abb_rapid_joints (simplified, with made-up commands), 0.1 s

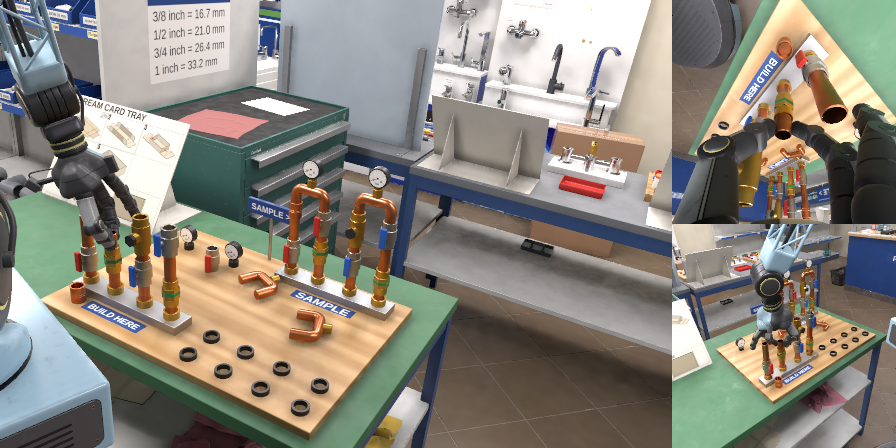R joints -65 36 -6 114 -26 34 28, 429 462 167, 25 -19 -95, 59 81 0, 15, tips 0 -21 174, 30 98 175, 0 17 176, -30 95 176. Torso joints 594. Base. Camera -1 -558 718, 65 63 -42, 72 -69 9
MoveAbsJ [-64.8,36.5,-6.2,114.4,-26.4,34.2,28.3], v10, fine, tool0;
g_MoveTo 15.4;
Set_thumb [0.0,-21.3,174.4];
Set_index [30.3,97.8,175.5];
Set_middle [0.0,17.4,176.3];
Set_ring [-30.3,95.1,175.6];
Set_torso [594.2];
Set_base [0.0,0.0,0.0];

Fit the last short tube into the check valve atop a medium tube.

g_MoveTo 16.1;
Set_thumb [0.0,-22.1,174.3];
Set_index [30.3,98.1,175.4];
Set_middle [0.0,17.1,176.2];
Set_base [0.2,0.0,0.0];
